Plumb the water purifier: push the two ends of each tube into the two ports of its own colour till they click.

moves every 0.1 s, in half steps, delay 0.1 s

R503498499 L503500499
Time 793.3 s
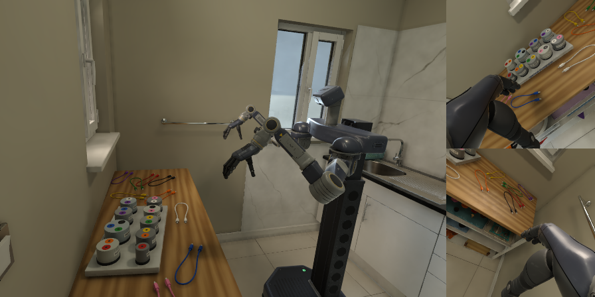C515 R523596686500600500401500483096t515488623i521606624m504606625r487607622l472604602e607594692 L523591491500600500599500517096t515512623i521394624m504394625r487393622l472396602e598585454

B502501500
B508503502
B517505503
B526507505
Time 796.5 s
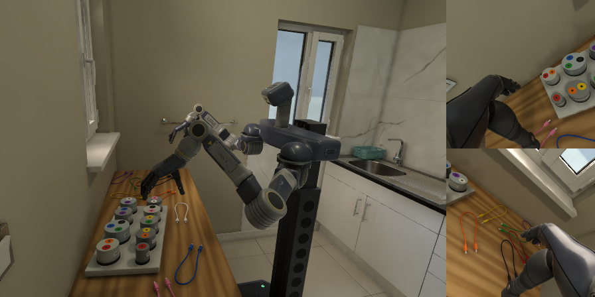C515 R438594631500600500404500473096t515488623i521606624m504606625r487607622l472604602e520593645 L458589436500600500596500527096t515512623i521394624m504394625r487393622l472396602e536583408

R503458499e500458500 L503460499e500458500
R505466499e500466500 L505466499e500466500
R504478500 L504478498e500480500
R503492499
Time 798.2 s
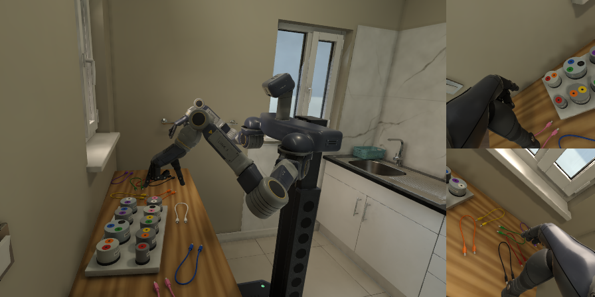C515 R438587631500600500404500473096t515488623i521606624m504606625r487607622l472604602e520585645 L458582437500600500596500527071t515512623i516395624m506456579r490460569l478462566e537576408

Rm500498500 Lr500500498l501500498
Ri498500500m500481499r500489501l500498501 Ll501500498
Ri496500500m500456485r500458494l502476507
Ri495500500m502444462r502436467l506446496 Ll500500498
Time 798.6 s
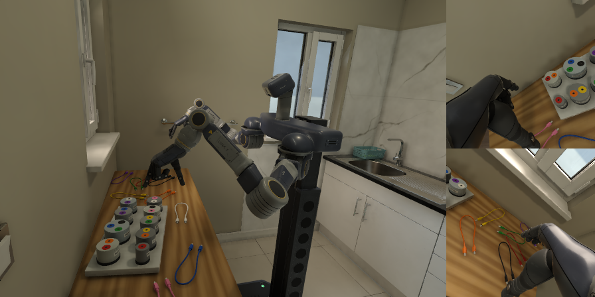C515 R438587631500600500404500473096t515488623i521606624m504602625r487605622l472604602e520585645 L458582437500600500596500527072t515512623i516395624m506456574r490460566l479462562e537576408

Ri496500500m502457456r503447447l507438468
Rm502480467r502475452l504460454
Rl502486464 Ll500499499
Rm500498493r500500493
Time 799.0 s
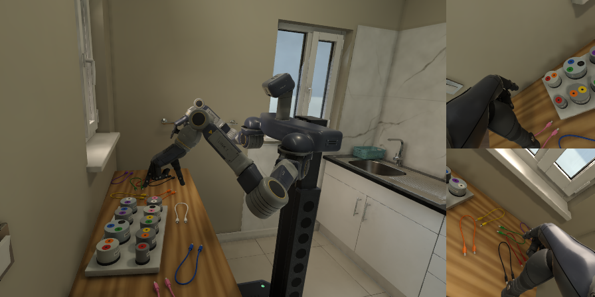C515 R438587631500600500404500473072t515488623i516605624m506544580r490540571l478538570e520585645 L458582437500600500596500527072t515512623i516395624m506456574r490460566l479462560e537576408

Rt500501500i500497501m500500495r500500497l501501493 Lt500499500i500501500
R510506487503490502500t500509501i500486501 L504508498502502501500t500491501i500509501
R521514468508476507500t500512501i500484501 L506522497508504502500t500489501i500511501
R530524448512462511500t500515501i500486500 L509538496512506503500t500486500i499515497
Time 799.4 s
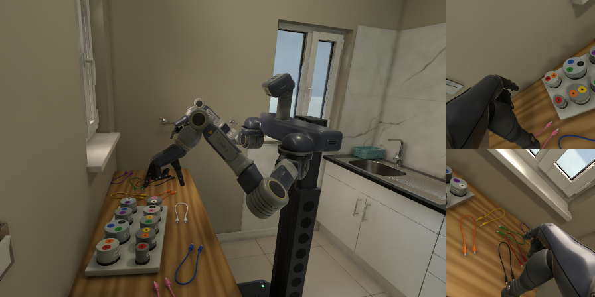C515 R439587630500600501404500470067t515490623i515601625m506543574r490540566l479539560e521586645 L458583437500600500596500526068t515510623i516397624m506456574r490460566l479461560e537577408

R538530434517452514500t500513500i500488500 L511550497516508505500t500488495i499514490
R543534430519448515500t500513500i500487500 L514558496518508506500t500487488i501515483
R544534428520446514500t500513500i500487500e519540490 L514562496519510504500t500488484i501511486
R543534430517446514500t500512500i500495500e519538490 L513564498517510503500t501490487i502510492
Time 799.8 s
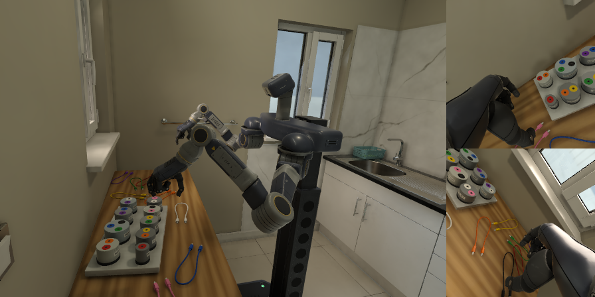C515 R445594617488599511420497441041t515507624i515582625m506544574r490540566l479539559e525596643 L459593436498599511598500521040t515492620i515418616m506456574r490460566l479461560e542589407

R543536433514446515500t500499500e520544486 L510564499512510503500t501487492i501510498
R543538433512446519500t501511499i501487498m500500499r500500499l500500499e519552479 L510564499510510503500i501510500
R543536433510446519500t500501500i500498500m501500500r500500501l500499500e520552477 L512562500508510502500t501489499i500505500
R544536435507446520500t500504500r500500501e522554474 L512564500504510500500t500497500i500501500
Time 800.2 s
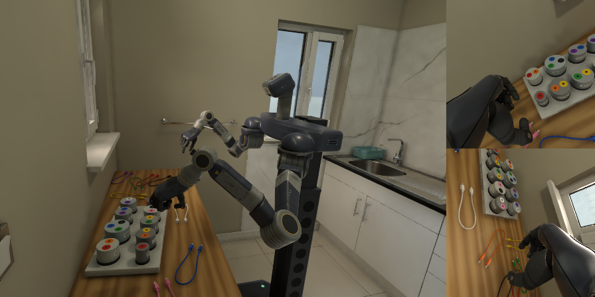C515 R453602602470594515451498413029t515515624i516574625m506544574r490540565l479539559e529606640 L461607437497598522599500513019t516478607i517431608m506456574r490460566l479461560e550602409

R544536435504446521500i499505501m500500501r500500501l500500501e523556467 L511564502502510501500t500497499i501507497m500500499r500500499l500500499
R541536436503446523500e525556464 L512562500497510501500t500504500i500502500m500500501r500499500l501500500
R541536436502446524500 L511562502496510500500t501499500
R541536436500446523500 L511564502493510500500t501495499i501505499m500500499l500500499e524528514
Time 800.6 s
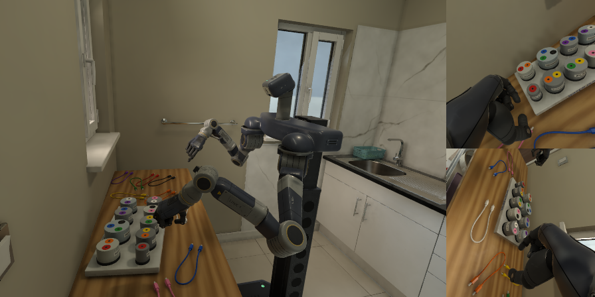C515 R461610587451587503489497401025t515519624i515574625m506543574r490540566l478539560e535618633 L463621437499597523600500506012t517474606i518436606m506457574r490460565l479461559e556612413

R540538438499446522500 L511564502490510501500t502485494i503514493m500500497r500500497l500500497
R540538438494446522500 L512562503487510502500t500498499i500502499m500500499r500501500l500500499
R540538438491446520500 L511562504484508500500t500503501i499494502m500500501l500500501
R539538440489446519500e518536453 L511562504481508501500m500500502r500500502
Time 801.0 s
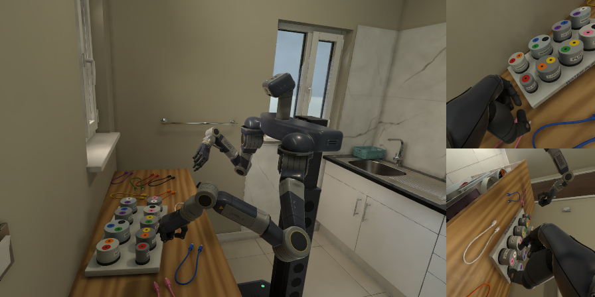C515 R470618570440576475535498406025t515519624i515574625m506543574r490540566l478539560e541632619 L466637437500599515600500497002t518466603i519442604m506457573r490460565l479461558e562620417

R537538440487446518500 L510562506481510501500
R536538442486446520500 L510560503483508502500t500501501e521520516
R537536440486446520500 L510558503487506502500e521518516
R532534445488450516500 L509552501493504500500
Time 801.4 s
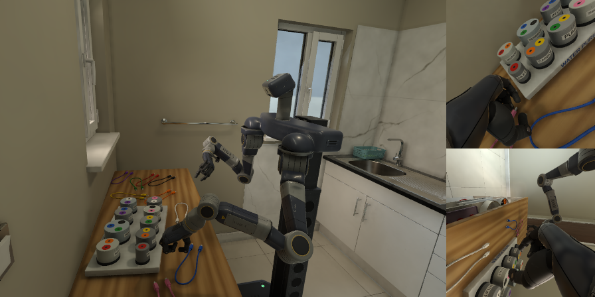C515 R477625558444565449566497425025t515519624i515574625m506543574r490540566l478539560e544637611 L467649437500600503600500491011t518472606i518435607m506457574r490460566l478461559e566623420

R527530453489458515500 L508542502
R518518469492472509500 L506526501
R509506489 L503510502
hold
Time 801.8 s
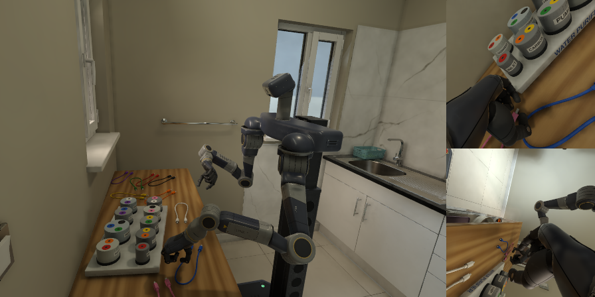C515 R483631546456554428586500448025t515519624i515574625m506543574r490540566l478539560e543640606 L469659437500600500599500490011t518472606i518435607m506457574r490460566l478461559e569627424

R502500504500500500500
R502500501
hold
hold
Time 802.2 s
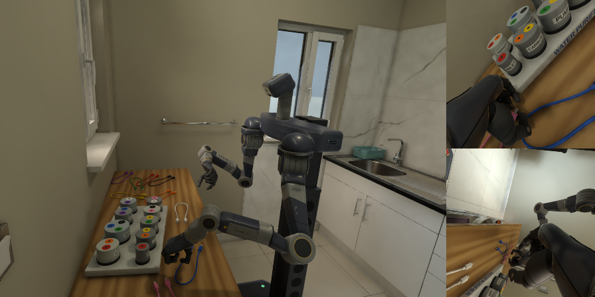C515 R483631546457554428586500449025t515519624i515574625m506543574r490540566l478539560e543640606 L469659437500600500599500490011t518472606i518435607m506457574r490460566l478461559e569627424

hold
R503498502 L503498499
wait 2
L502498501
Re500488523
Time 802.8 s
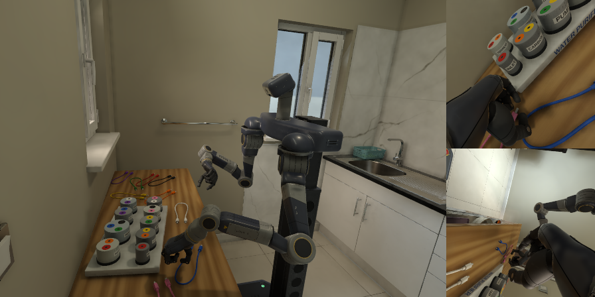C515 R483631546457554428586500449025t515519624i515574625m506543574r490540566l478539560e543640606 L469659437500600500599500490011t518472606i518435607m506457574r490460566l478461559e569627424

Re502474549
Re504464562
Re502458565
Re499454566
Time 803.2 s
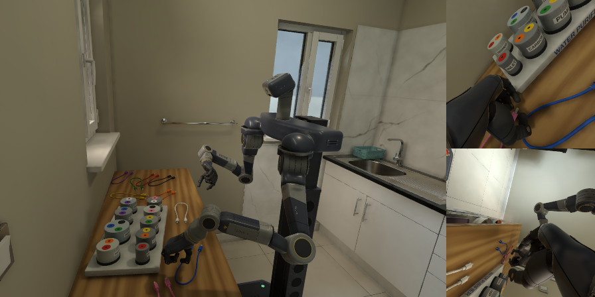C515 R483631546457555428586500449025t515519624i515574625m506543574r490540566l478539560e544633618 L469659437500600500599500490011t518472606i518435607m506457574r490460566l478461559e569627424

Re495450564
Re495444562
Re493440556
Re489438551
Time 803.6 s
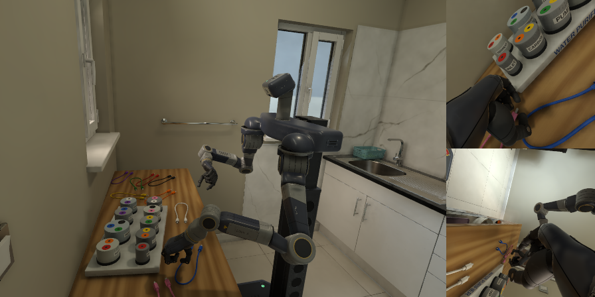C515 R483631546457555428586500449025t515519624i515574625m506543574r490540566l478539560e544621631 L469659437500600500599500490011t518472606i518435607m506457574r490460566l478461559e569627424

Re489450540
hold
hold
hold
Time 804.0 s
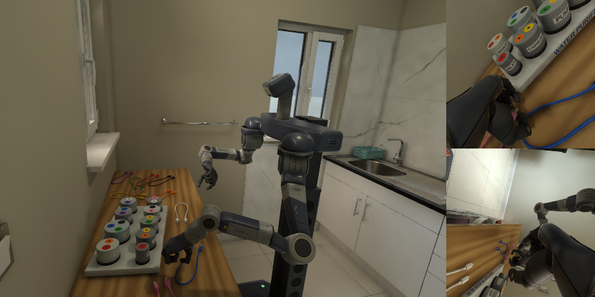C515 R483631547457555428586500449025t515519624i515574625m506543574r490540566l478539560e542615637 L469659437500600500599500490011t518472606i518435607m506457574r490460566l478461559e569627424

hold
L504518505
L504538509
L501544510500498500500
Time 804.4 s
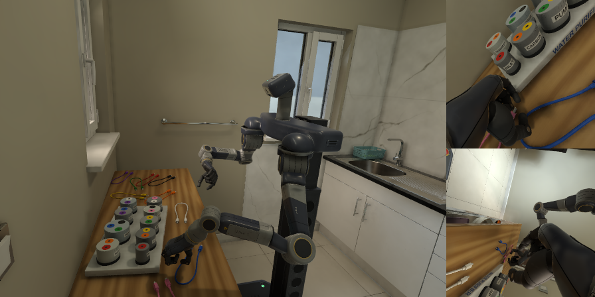C515 R483631547457554428586500449025t515519624i515574625m506543574r490540566l478539560e542615636 L469661438500600500599500490011t518472606i518435607m506457574r490460566l478461559e570628424

L502538508
L502528504
L502520501
L502514501
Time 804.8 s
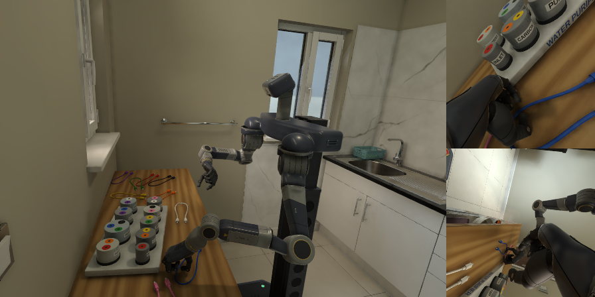C515 R483631547457554428586500449025t515519624i515574625m506543574r490540566l478539560e542615636 L469669439500600500600500490011t518472606i518435607m506457574r490460566l478461559e571631428

L502512501
L502512501
L502512501
hold
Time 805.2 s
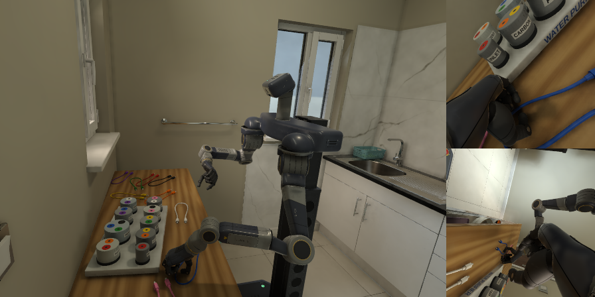C515 R483631547457554428586500449025t515519624i515574625m506543574r490540566l478539560e542615636 L469672439500600500600500490011t518472606i518435607m506457574r490460566l478461559e571632430

hold
Li499500501
hold
Lt500496500i500503501
Li501504501
hold
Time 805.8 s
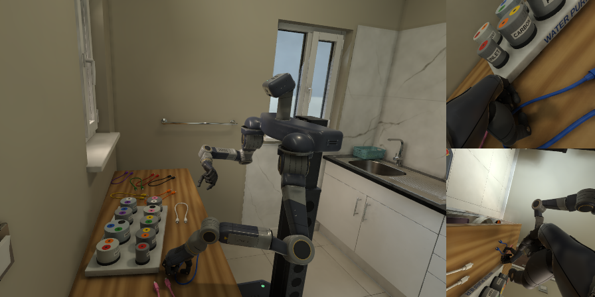C515 R483631547457554428586500449025t515519624i515574625m506543574r490540566l478539560e542615636 L469672439500600500600501491009t518470606i518436607m506457574r490460566l478461559e571632430

Lt500497500i501504500
Li500504501
Li500504501
Lt500498501i500504501
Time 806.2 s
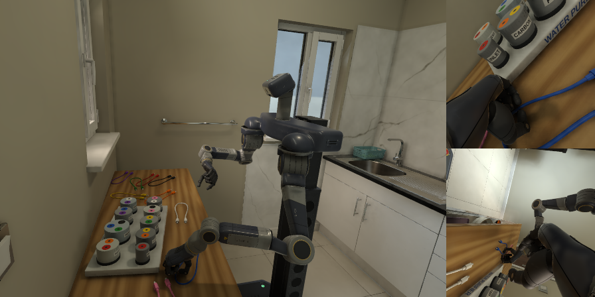C515 R483631547457554428586500449025t515519624i515574625m506543574r490540566l478539560e542615636 L469672439499600500600501491003t518466606i519440607m506457574r490460566l478461559e571632430

Lt500497500i500504500
Li500505500
Lt500497500
Li501504501
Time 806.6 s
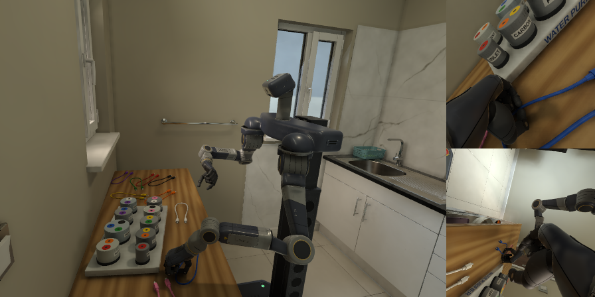C515 R483631547457554428586500449025t515519624i515574625m506543574r490540566l478539560e542615636 L469672439499600500600501491000t518463606i519445607m506457574r490460566l478461559e571632430

Lt500497500i501504500
hold
Lt499496500i500504500
Lt499500499i499500500
Lt501490494i502510494m500500499r500500498l501500499
Lt503480486i504518486m500500497r500500497l501500497
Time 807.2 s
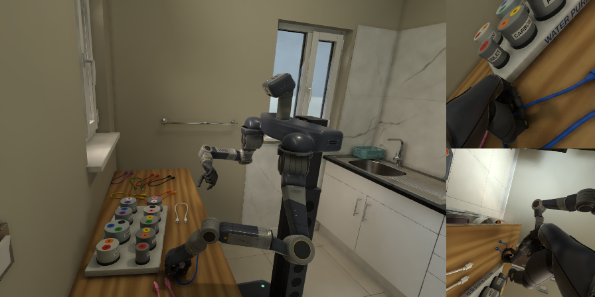C515 R483631547457554428586500449025t515519624i515574625m506543574r490540566l478539560e542615636 L469672439499600500600501491000t518463607i519446608m506457574r490460566l478461559e571632430

Lt504474480i506524481
Lm500500497r500500497
L504498500m500500497r500500497l501500498
L504488500m500500497l501500498e499490490
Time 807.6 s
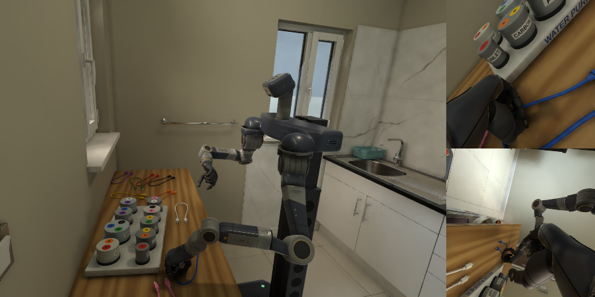C515 R483631547457554428586500449025t515519624i515574625m506543574r490540566l478539560e542615636 L469672439499600500600501491000t518462606i519447608m506457571r490460563l479461557e571632430

L503472499500504500500t504474480m500500497r500500497l500500498
L503456499497506501500t504473479i506524479m500500497r500500497l500500498
L502442501497510501500m500500497l500500498
L502428501499514502500m500500497r500499497l500499498
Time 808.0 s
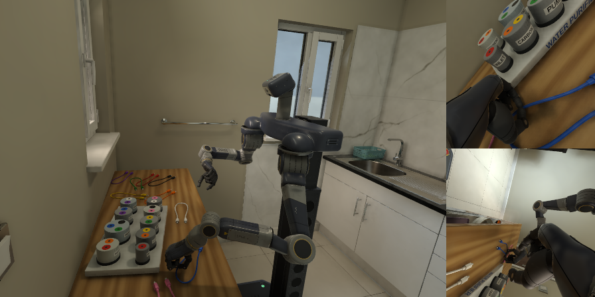C515 R483631546457554428586500449025t515519624i515574625m506543574r490540566l478539560e543615636 L469665439500600499599500487000t518462607i519447608m506457567r490460559l479461554e571630427

L502416501499518502500m500500497l500499498
L503406499497522501500m500499498e475452451
L502396501497528501500m500499498r499499499l500499499e470442448
L502392501496532502500e467438453
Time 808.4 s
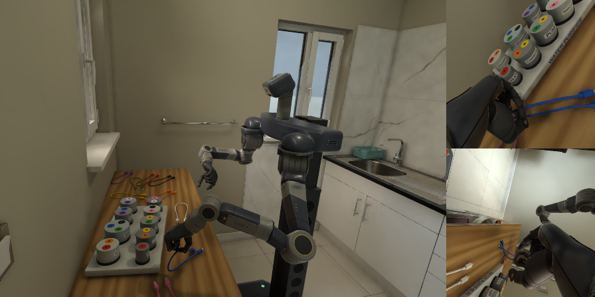C515 R483631547457554428586500449025t515519624i515574625m506543574r490540566l478539560e543615636 L469646439499600498596501473000t518461607i519447608m507456564r490459557l479460552e567622419

L501392505495534501500m500499499r499499499l500499499e464436458
L501394510495536501500r500498499e458434464
L498398520496536502500e456436472
L495406529496538502500
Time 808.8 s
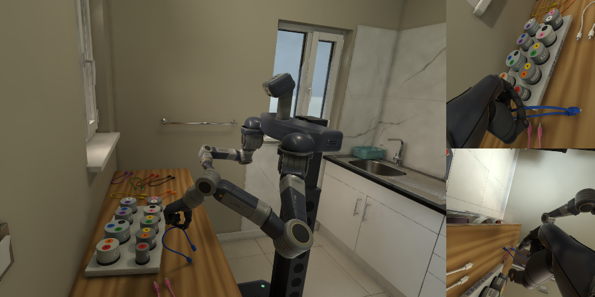C515 R483631546457554428586500449025t515519624i515574625m506543574r490540566l478539560e543615636 L469623441496600494586501449000t518461607i519447608m507455562r490458556l478458551e559608410

L491418543496538502500
L487428555496538502500
L483438569498538503500
L482448580497538505500e435458513
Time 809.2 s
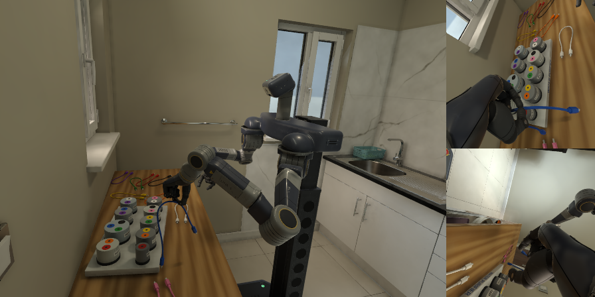C515 R483631546457554428586500449025t515519624i515574625m506543574r490540566l478539560e543615636 L466606451492599493567500426000t518461607i519447608m507455562r490457556l478458551e547596408

L480460590497536505500e432462521
L479470596498536503500e429470531
L477474600498536503500e426474540
L476478602499534506500e427472546
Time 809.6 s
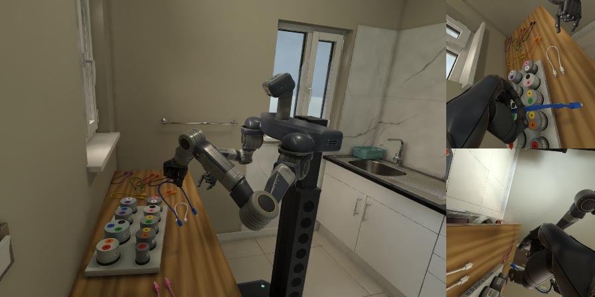C515 R483631547457554428586500449025t515519624i515574625m506543574r490540566l478539560e543615636 L461597471487599494544500410000t518461607i519447608m506455562r490457556l478458551e533588412

L476478602499534506500
L476478602499534506500
L476478602499534506500
L476480602500534504500e439470571
